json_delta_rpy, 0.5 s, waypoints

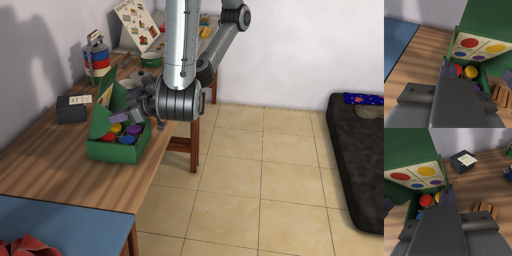R 310 -95 175, 91 -4 -42, -4 -100 0, 2. L 316 69 175, 91 -3 -42, -4 -100 0, 2. Base. Camera -86 1044 775, 12 -84 -53, -99 -15 0

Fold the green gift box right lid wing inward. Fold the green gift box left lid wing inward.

{"right": {"position": {"x": -25.0, "y": 2.6, "z": -34.9}, "rotation": {"roll": -1.1, "pitch": -17.6, "yaw": 0.2}, "grip": 0.00}, "left": {"position": {"x": -25.4, "y": 1.1, "z": -34.5}, "rotation": {"roll": -0.4, "pitch": -17.9, "yaw": -0.2}, "grip": 0.00}, "base": {"forward": 0.0, "left": 0.1, "turn_left": 0.0}}
